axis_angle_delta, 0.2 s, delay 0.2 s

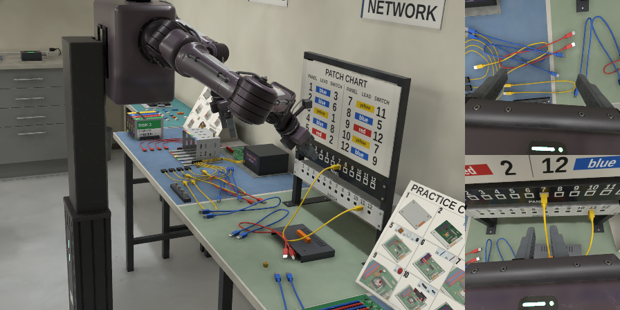R 530 -223 288, 69 4 -72, 6 -100 0, 23. L 444 197 258, 25 -5 -97, -18 -98 0, 110. Base. Camera -387 -1567 805, 41 85 -31, 91 -42 4

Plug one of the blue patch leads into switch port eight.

right position: -2.3 0.3 -0.5; rotation: -0.03 0.09 1.00 17.0
left position: 0.1 0.0 0.0; rotation: 0.32 0.95 -0.04 0.1
base: 0.0 0.0 0.0
